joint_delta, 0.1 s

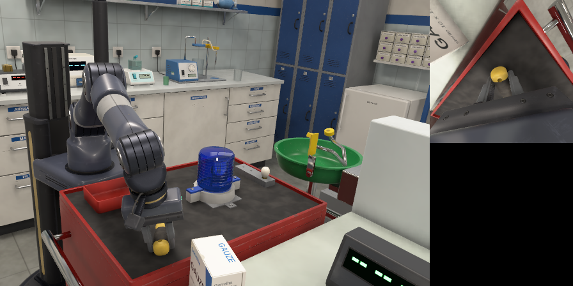R joints 28 66 30 13 92 17, 638 -248 908, 0 26 -97, -71 -68 -18, 32. Torso joints 451. Camera 1087 -727 1358, -54 78 -33, 81 59 7

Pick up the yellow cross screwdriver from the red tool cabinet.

R501488517500489502498
